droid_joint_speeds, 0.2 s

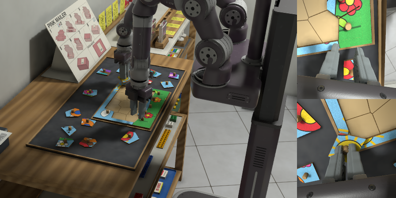R joints -7 49 29 74 0 28 16, 499 -134 63, 0 0 -100, 15 99 0, 10. L joints -8 26 46 107 -56 1 135, 332 152 69, 1 1 -100, -94 34 0, 28. Torso joints 761. Base. Camera -156 1605 1041, 25 -82 -51, -95 -32 4

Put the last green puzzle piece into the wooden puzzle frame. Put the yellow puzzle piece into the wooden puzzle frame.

[-0.20, -0.05, 0.06, 0.08, -0.03, -0.09, 1.93, 1.00, 0.58, 0.00, -0.09, 0.12, -0.14, -0.05, -0.31, 0.70, 0.000, 0.000, 0.000, 0.00]
